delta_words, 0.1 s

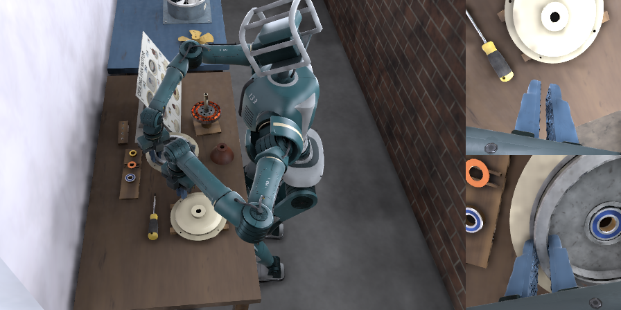R -258 1275 1055, -3 100 -3, 82 4 58, 13. L -131 1137 794, 0 100 0, 82 0 -57, 8. Base. Camera 1371, 2 76 64, 100 -3 0

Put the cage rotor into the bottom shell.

R right 1 up 2 tipright 1 close 13 L right 0 open 1 B500500500
